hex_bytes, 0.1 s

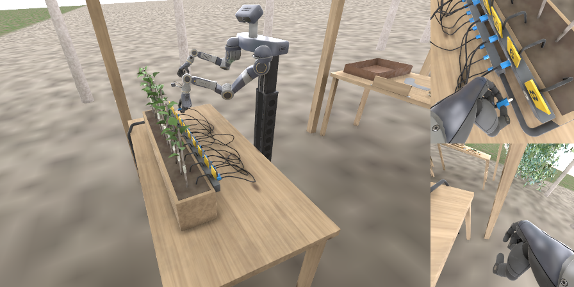R -317 634 2095, 1 96 -29, -100 0 -4, 16, tips 17 25 106, 17 69 107, 7 44 74, -10 40 66, -21 39 60. L -290 704 1540, -49 81 33, -34 -52 78, 3, tips 18 -33 106, 18 -58 108, 6 -45 63, -10 -43 56, -22 -42 51. Base. Camera 854, -3 55 84, 100 5 0

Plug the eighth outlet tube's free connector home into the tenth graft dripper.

800800800800800800D57800800800800800800800800800800800800800800800810803809800800800FFF800800800800800800800800800800800800800800800800800800
